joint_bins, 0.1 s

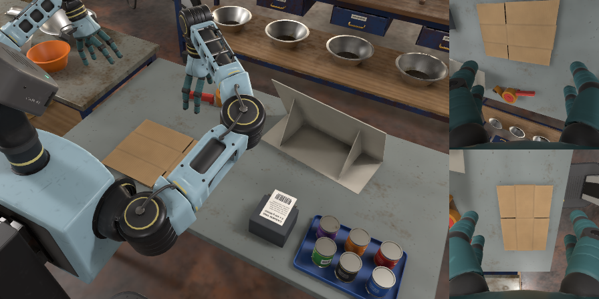R joints 101 18 -81 70 94 -107 -124, 534 -84 1166, 0 -4 -100, -100 4 0, 112, tips 19 -65 131, 19 65 131, -19 65 131, -19 -65 131. L joints 91 49 -67 68 101 -106 -69, 549 296 1166, -1 -34 -94, 4 94 -34, 112, tips 19 65 131, 19 -65 131, -19 -65 131, -19 65 131. Torso joints 763. Base. Camera -186 -530 1839, 60 32 -73, 46 -89 -1

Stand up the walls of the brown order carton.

120 130 125 133 123 135 130 208 128 129 128 128 128 128 128 128 128 128 128 128 119 130 128 132 126 136 126 208 128 127 128 128 128 128 128 129 128 128 128 128 128 128 128 128
